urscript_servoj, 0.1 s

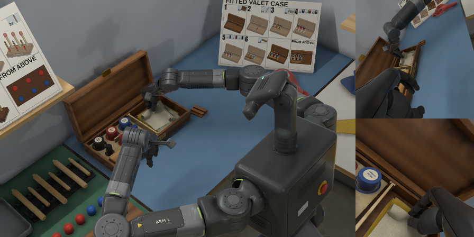R joints 88 16 -86 53 57 -58 45, 719 -115 50, 2 0 -100, 100 0 2, 0, tips 14 37 125, 21 51 126, 5 52 126, -10 42 56, -22 42 51. L joints 100 61 -81 120 94 -63 6, 429 158 182, 0 1 -100, -57 82 1, 33, tips 15 -23 124, 24 -71 125, 7 -70 125, -10 -40 66, -21 -39 59. Torso joints 231. Base. Camera -484 926 1496, 51 -51 -69, -73 -68 -5
servoj([1.5275, 0.2849, -1.4961, 0.9310, 0.9872, -1.0057, 0.7850]) # right
rq_move(255) # right
set_thumb([0.014, 0.037, 0.125]) # right
set_index([0.021, 0.051, 0.126]) # right
set_middle([0.005, 0.052, 0.126]) # right
set_ring([-0.010, 0.042, 0.056]) # right
set_little([-0.022, 0.042, 0.051]) # right
servoj([1.7500, 1.0564, -1.4177, 2.0977, 1.6492, -1.1062, 0.1053]) # left
rq_move(169) # left
set_thumb([0.015, -0.023, 0.124]) # left
set_index([0.024, -0.071, 0.125]) # left
set_middle([0.007, -0.070, 0.125]) # left
set_ring([-0.010, -0.040, 0.066]) # left
set_little([-0.021, -0.039, 0.059]) # left
set_torso([0.231])
set_base([0.000, 0.000, 0.0000])

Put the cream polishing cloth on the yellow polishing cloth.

servoj([1.5227, 0.2763, -1.4956, 0.9147, 0.9817, -0.9945, 0.7825]) # right
set_thumb([0.019, 0.070, 0.110]) # right
set_index([0.019, 0.035, 0.119]) # right
set_middle([0.005, 0.037, 0.117]) # right
set_ring([-0.011, 0.043, 0.056]) # right
set_little([-0.021, 0.042, 0.051]) # right
set_middle([0.006, -0.071, 0.125]) # left
set_little([-0.021, -0.039, 0.060]) # left
